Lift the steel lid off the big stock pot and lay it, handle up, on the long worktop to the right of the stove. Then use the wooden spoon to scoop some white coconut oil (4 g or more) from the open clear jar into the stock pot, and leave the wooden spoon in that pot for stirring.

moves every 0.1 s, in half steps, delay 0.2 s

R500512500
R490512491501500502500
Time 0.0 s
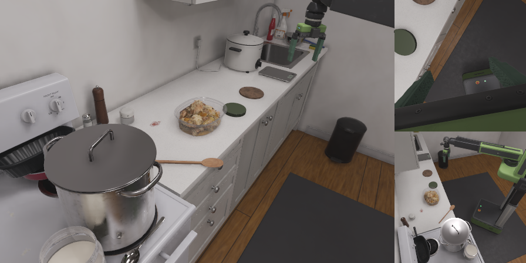C536 R621600537500600500598500519110e630535514

R473512475505500503500
R446510450510500509500
R422510425514500512500
R403508408517500514500
R391506397519500517500
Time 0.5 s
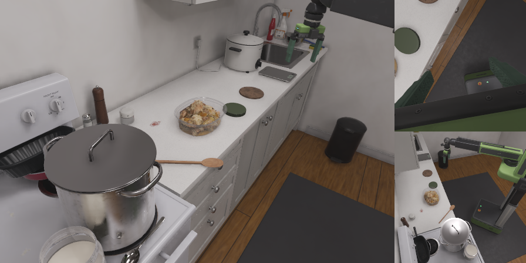C536 R617600533498600503598502519110e629535510

R388504394520500517500
R386500392520500519500
R386498392520500519500
R386496392520500519500
R400496405519500517500
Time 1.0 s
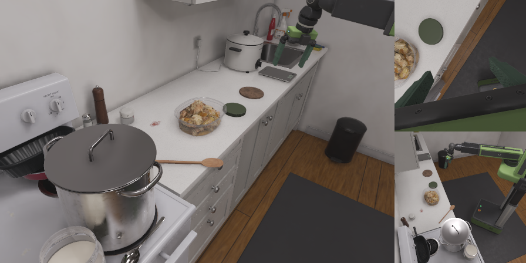C536 R597599514488598516598509519110e619535485

R418498424515500514500
R444502449
R470506472
hold
hold
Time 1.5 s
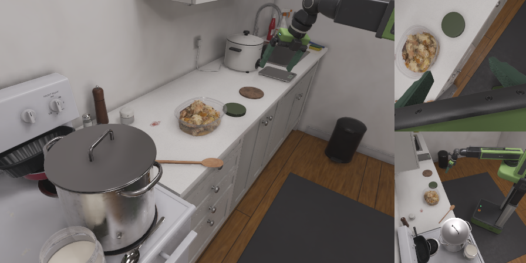C536 R580596499479594526597516520110e610535463

R498510500500498502500
hold
R500512500
R500512500500500500460
R490510489500500502460
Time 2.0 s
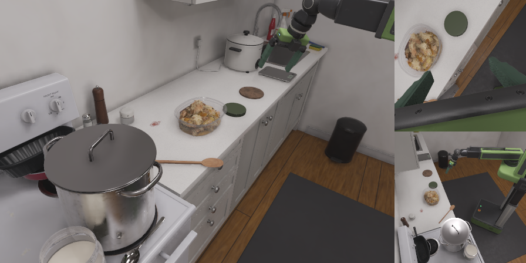C536 R579596498478594526596517521110e610535461

R474508473499502506460
R447506448497502512460
R420502423498504518460
R400500403496506524500
R388496392495506528500
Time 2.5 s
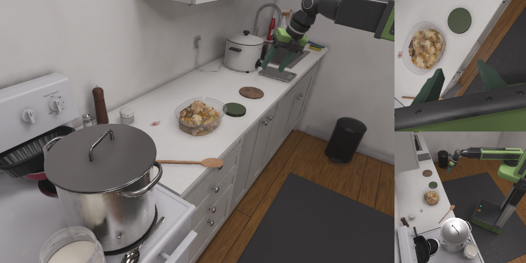C536 R575596494475593525596520520058e608534458

R385494388495506528500
R384490385493504529500
R384488385493504529500
R384484385493506529500
R383482387493506529500
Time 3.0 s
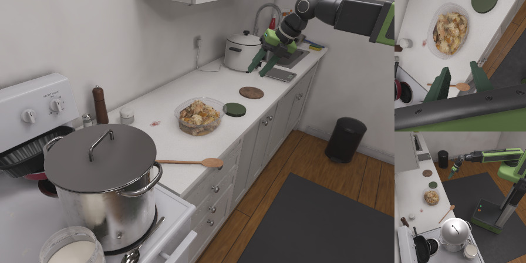C536 R554593473461589524592536516040e600535442

R385480388495506530500
R385480388495504530500
R385478388495504530500
R385476388494504532500
R385472388492506531500
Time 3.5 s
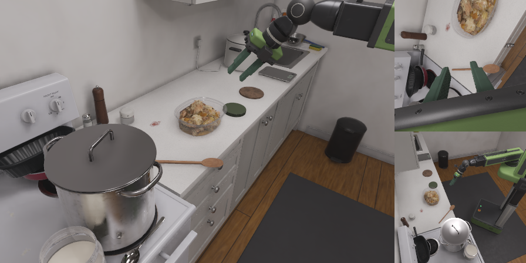C536 R532587452446581523584553511040e591534425

R385470390493506529500
R387468390493506529500
R387468390495504530500
R389466390495504530500
R389466390495504530500
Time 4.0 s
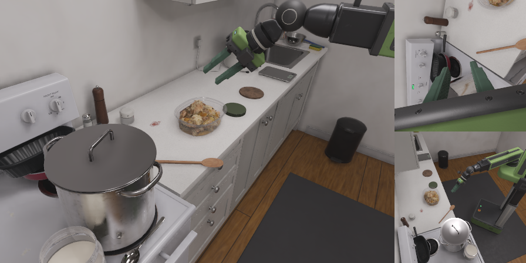C536 R511580431433571523573568505040e580534408

R389464390495504530500
R389462390495504530500
R389460390495504530500
R391460391493506529500
R391458389493506529500
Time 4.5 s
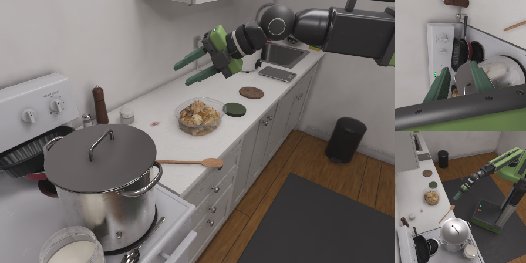C536 R490572411422558523560580500040e568535391

R391458391493504527500
R391458391495504528500
R391458391495504528500
R391458391495504528500
R404462403496504526500
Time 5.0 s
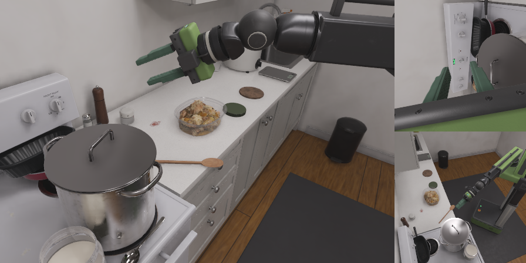C536 R469563390414544524545589495040e554534373

R423472419497502522500
R449484446498502516500
R472494471
hold
hold
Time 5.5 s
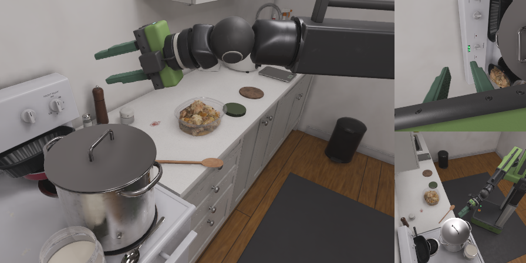C536 R454555374409533526532594492040e540535358

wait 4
R500512502
R500518502
R500530502e500518502
R500546500e500534500
R500562500e500548500
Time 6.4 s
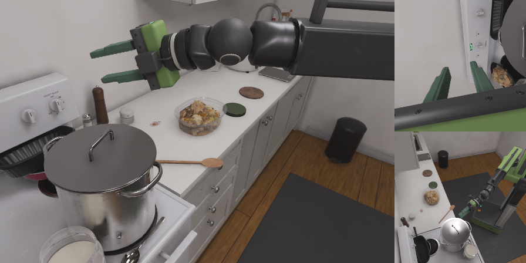C536 R453554373409532526531595492040e539535356

R500578500e498558501
R500588500e498562501
R500590500e498564501
R500584500500500502500e498564501
R500584500e498564501
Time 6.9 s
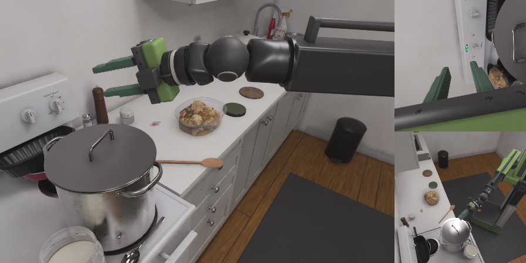C536 R453564373409532525531595492040e539543356

R500580500e500564502
R500582502e500564502
R500580502e500564500
R500580502e500564500
R500582500e500564500
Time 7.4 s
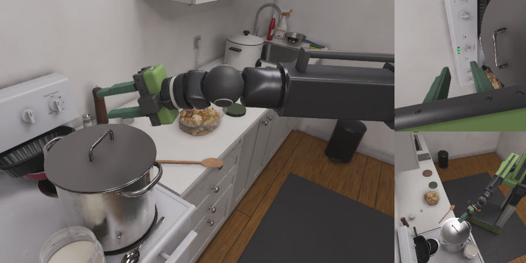C536 R453577373409533525532594491040e539556356

R500580500e500564500
R500580500e500564500
R500576500e500564500
R500566500e502562499
R500552500e502548499
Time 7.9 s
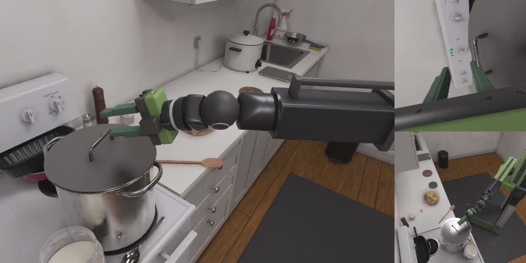C536 R453589373409533525532594491040e539568357

hold
hold
hold
hold
R493514502500500498487
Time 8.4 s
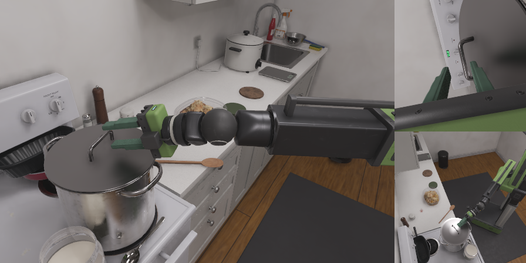C536 R453596373409532525531595492040e539577356

R486520505499500496500
R475526508498500493500
R468530513498500491500
R461534515496502491500
R459534515497502489500
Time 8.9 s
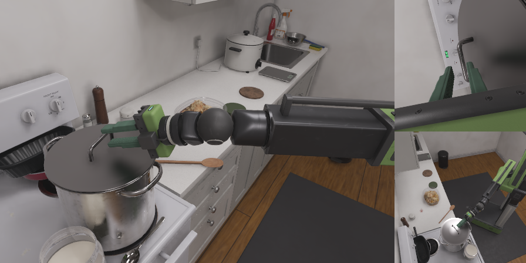C536 R451598374409534525532594491027e537577357

R464532512
R473528510498500493500
R484520506
hold
hold
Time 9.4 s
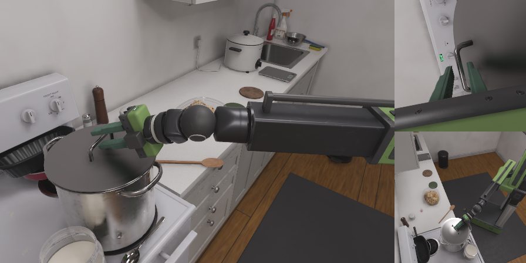C536 R444602376412539525538592489027e529577359

hold
hold
R500512500500500500473
hold
hold
hold
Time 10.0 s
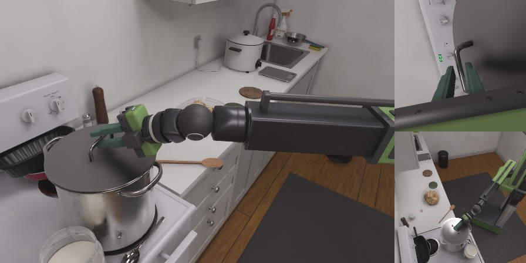C536 R443602377412540525538592489014e528577360

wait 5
R500508500
R500500500e500488498
R500484500e500472498
R500466500e500456500
R502458500e500448500
R502462500e500452500
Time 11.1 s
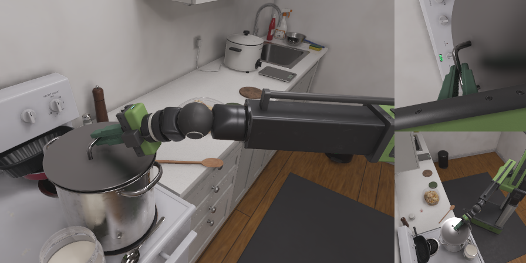C536 R443600376412540525538592489009e527576359

R502478500
hold
hold
hold
R501510504
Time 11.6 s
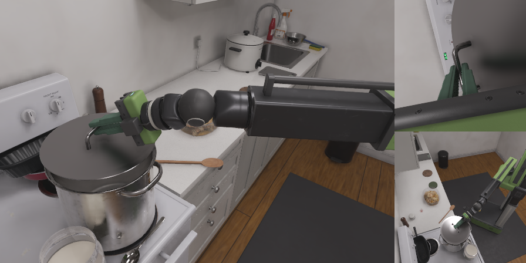C536 R443593376412540525538592489009e527568359

R509510523500502500500
R521510548500504500500
R537510585500508500500
R550508617500510500500
R557508637500512500500
R560508649502512500500
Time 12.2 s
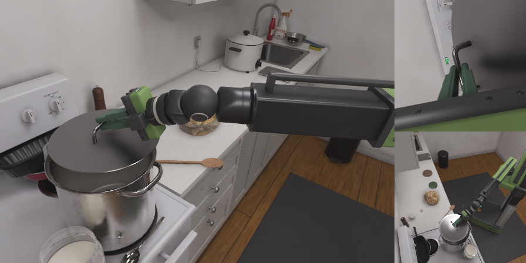C536 R446593384412540527538592488009e529568363

R562510651500514500500
R564510652500514500500
R564510652500514500500
R563510653500514500500
R563510653500514500500
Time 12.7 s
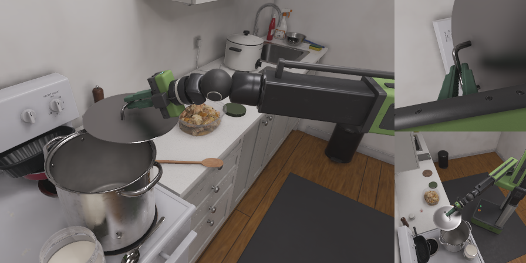C536 R457593412415540534537592485009e538568382

R563510653500514500500
R564510652500514500500
R564510652502514500500
R564510652502514500500
R564510652502514500500
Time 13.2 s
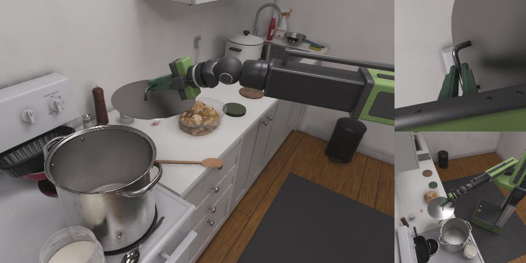C536 R469593440418540541535592482009e547568403

R564510652500514500500
R564510652500514500500
R566510652500514500500
R566508652500512500500
R566508652500512500500
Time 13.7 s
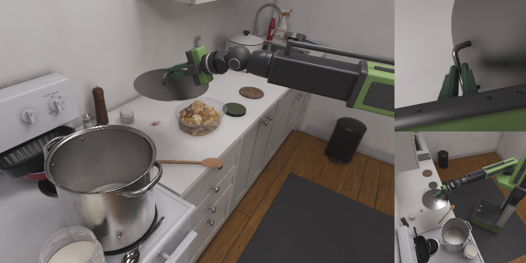C536 R481593469422540548534592479009e555568423

R564508652500514500500
R564510652500514500500
R564510652500514500500
R566510652500514500500
R566508652502514500500
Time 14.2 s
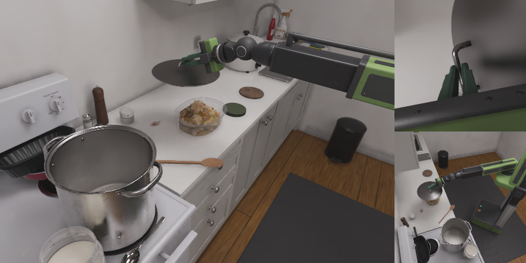C536 R493593497426540554532592476009e562568445

R566508652502514500500
R564508652502514500500
R564510652500514500500
R564510652500514500500
R566510652500514500500
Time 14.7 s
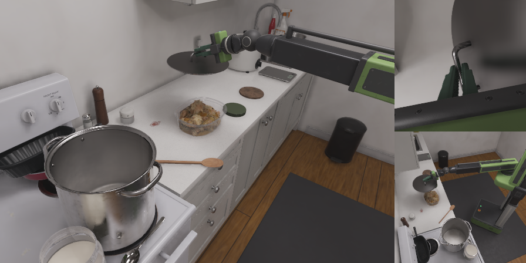C536 R504593526431540560530592474009e569568467

R566508650500514500500
R566508650500512500500
R564508650500512500500
R566510652500514500500
R564510652500514500500
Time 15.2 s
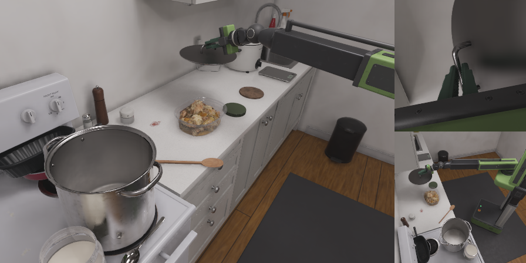C536 R516593555436540566528592471009e575568489

R564508650500514500500
R563508645502512500500
R554508622502512500500
R543508595
R527510558500506500500
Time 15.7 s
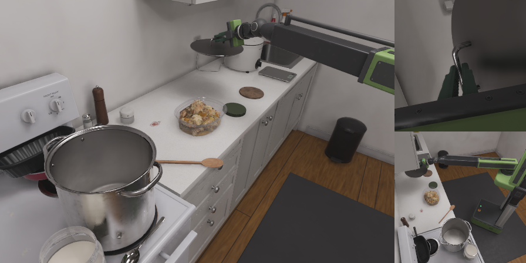C536 R528593583442540571525592469009e581568513

hold
hold
hold
hold
hold
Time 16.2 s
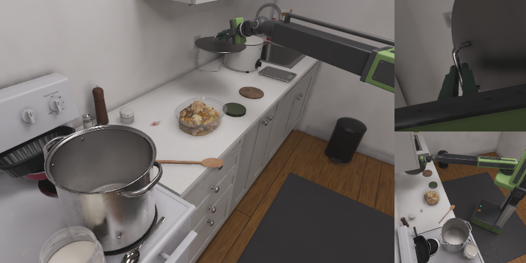C536 R532593593444540573524592468009e583568523

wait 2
R500514500
R500522500e500512500
R500532500e500524500
R500546498e500536498
R500558498e500548498
R500570498e500556500
R500582500e500562502
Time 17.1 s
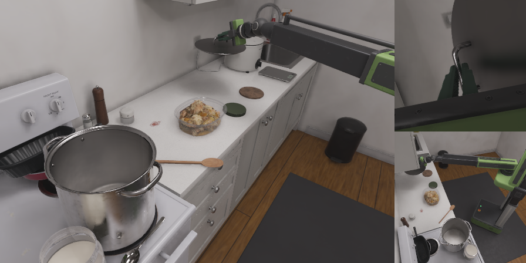C536 R532596593444540573524592468009e583571523

R500586500e499564504
R502586500e500564502
R502580499e500564500
R502580499e500564500
R500580498e500564500
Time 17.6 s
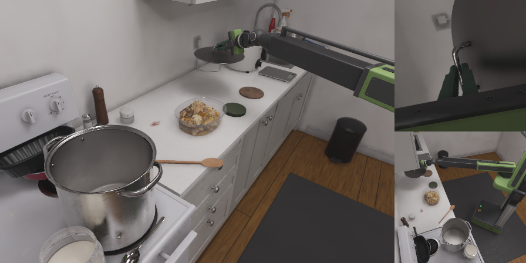C536 R532608593444541572525591467009e583582523

R500580500e500564500
R500578500e500564500
R500578500e500564500
R500578500e500564500
R500578500e500564500
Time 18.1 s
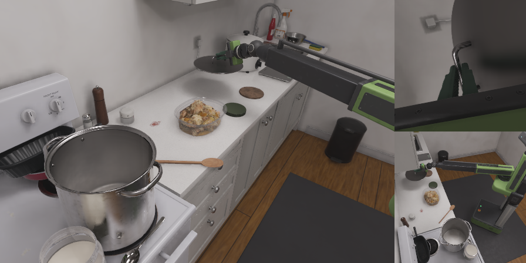C536 R532621593444541572525591467009e583594523

R500582498e500564500
R500580498e500564500
R500580498e500564500
R500580500e500564500
R500580500e500564500
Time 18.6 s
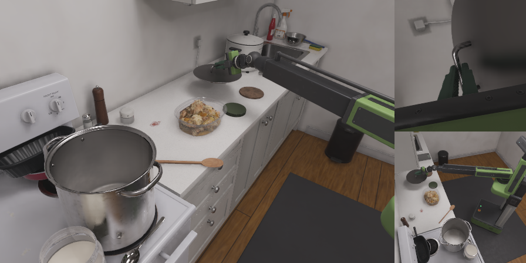C536 R532633593444541572525591467009e583607523

R502578500e500564500
R502578500e502564500
R502578499e502564500
R500578498e500564500
R500576498e500564498
